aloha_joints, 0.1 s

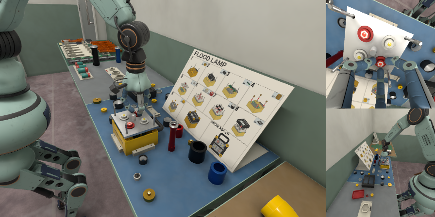R joints 41 26 107 9 40 -127, 345 -315 103, 1 -1 -100, 18 98 -1, 24, tips 0 -20 146, 18 10 146, -17 10 146. Torso joints 255. Base. Camera 124 -820 459, 46 71 -53, 85 -52 5
[0.716, 0.452, 1.867, 0.161, 0.696, -2.224, 0.17, 0.000, -0.020, 0.146, 0.018, 0.010, 0.146, -0.017, 0.010, 0.146, 0.255, 0.000, 0.000, 0.000]

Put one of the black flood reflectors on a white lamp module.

[0.716, 0.452, 1.867, 0.161, 0.696, -2.224, 0.19, 0.000, -0.021, 0.146, 0.018, 0.011, 0.147, -0.019, 0.011, 0.147, 0.255, 0.000, 0.000, 0.000]
